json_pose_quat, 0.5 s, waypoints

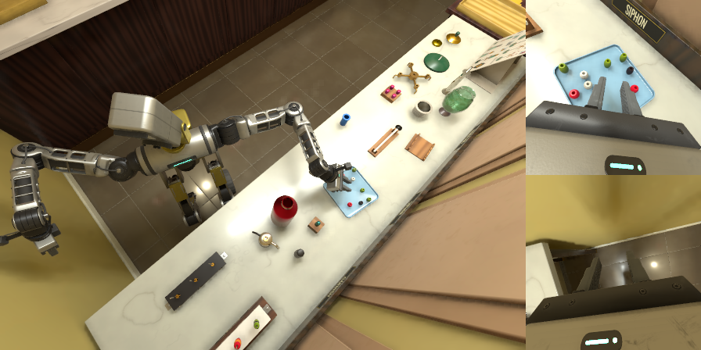R 236 -529 970, 13 -39 -91, -95 -31 0, 45. L 451 621 901, 44 66 -62, 83 -55 0, 27. Base. Camera 618 96 1905, -33 18 -92, 41 91 4
{"right": {"position": [0.236, -0.529, 0.970], "rotation": [0.123, 0.791, -0.575, 0.169], "gripper": 0.045}, "left": {"position": [0.451, 0.621, 0.901], "rotation": [0.207, -0.792, -0.424, -0.387], "gripper": 0.027}, "base": [0.000, 0.000, 0.000]}

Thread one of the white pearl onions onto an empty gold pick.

{"left": {"position": [0.432, 0.642, 0.880], "rotation": [0.301, -0.651, -0.620, -0.318]}}
